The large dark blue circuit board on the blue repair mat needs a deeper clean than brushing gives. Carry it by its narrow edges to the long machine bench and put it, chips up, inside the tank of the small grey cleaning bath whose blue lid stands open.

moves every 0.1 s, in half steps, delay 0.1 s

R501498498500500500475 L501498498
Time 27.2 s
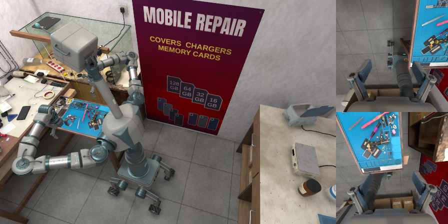C551 R377768511501600500536499593096e438728561 L332775428499600501537500593096e331733348

R495502497
R482508495501500503500
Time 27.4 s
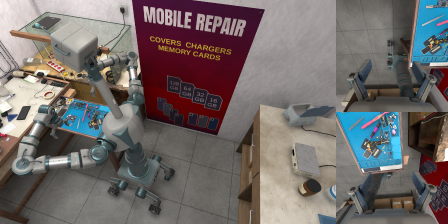C551 R377768511501600500537499593091e438728561 L332775428499600501537500593096e331733348

R458520491502498504500
R434534487503498507500
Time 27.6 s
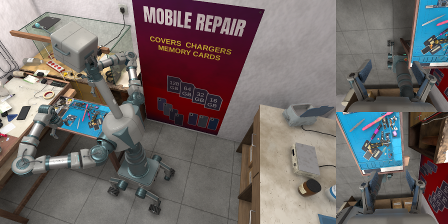C551 R374770511500600501536500593071e436728561 L332775428499600500537500593096e331733348

R419544484504498508500
R413546482504496508500e430504479
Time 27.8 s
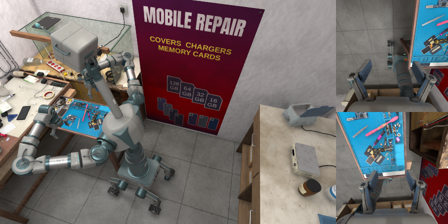C551 R366774509498600502535499594071e430728560 L332775428499600500537500593096e331733348

R413548482502496508500e430504475
R413548482502498508500e430514475
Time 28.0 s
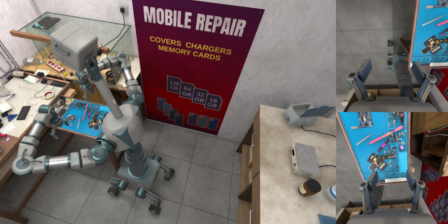C551 R356780507496600503534499594071e423728557 L332775428499600500537500593096e330733348

R413548482503498509500e426518470
R410548483503498509500
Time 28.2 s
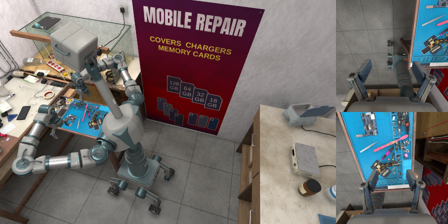C551 R347785505493600503533499594071e415729554 L332775428499600500537500593096e331733348

R410546483502498511500
R413548482502496511500
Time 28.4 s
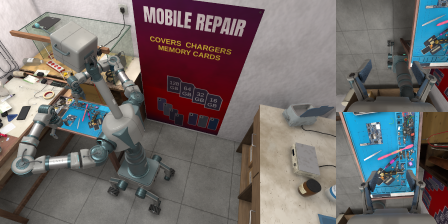C551 R336791503491599504533499595071e408731551 L332775428499600500537500593096e331733348

R414548485503496509500
R414550485503498509500
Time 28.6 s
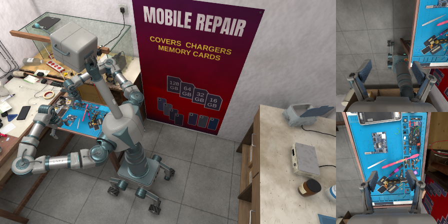C551 R327797501487599505531500595071e401734547 L332775428499600500537500593096e331733348

R419556484503498509500
R427566487503496509500
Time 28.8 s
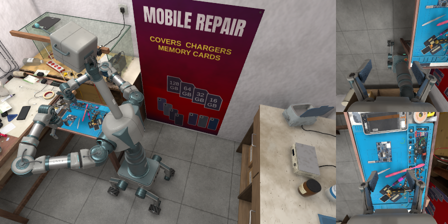C551 R317803500485599506531499595071e394738542 L332775428499600500537500593096e331733348

R443570491502496511500e459538465
R463570494501498510500e472538477
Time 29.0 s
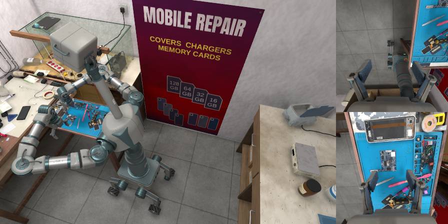C551 R310811498482598506529499596071e388742537 L332775428499600501537500593096e331733348

R481556497502498508500
R494538498503498507500
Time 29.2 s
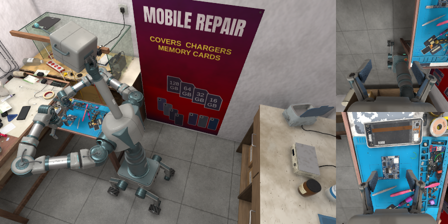C551 R306818497480598506529500596071e385746535 L332775428499600501537500593096e331733348

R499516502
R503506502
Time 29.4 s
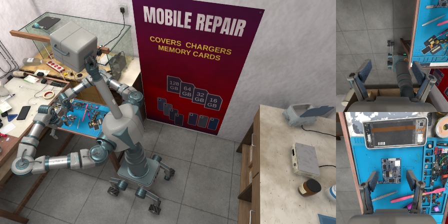C551 R305822497478597507528499596071e384748534 L331775428499600501537500593096e331733348

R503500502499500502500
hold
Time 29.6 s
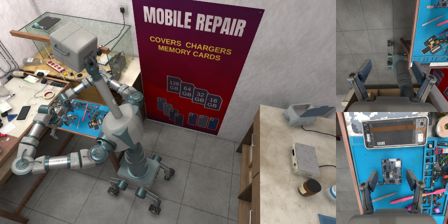C551 R305822497477597507528500596071e384749534 L332775428499600501537500593096e331733348

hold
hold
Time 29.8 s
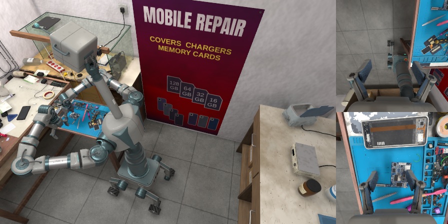C551 R305822497477597507528500596071e385749535 L332775428499600501537500593096e331733348

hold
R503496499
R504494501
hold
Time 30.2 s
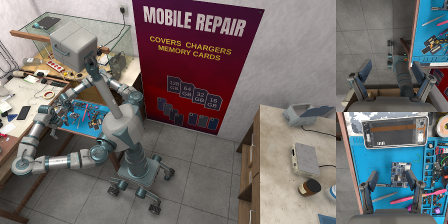C551 R305822497477597507528500596071e385749535 L332775428499600501537500593096e331733348

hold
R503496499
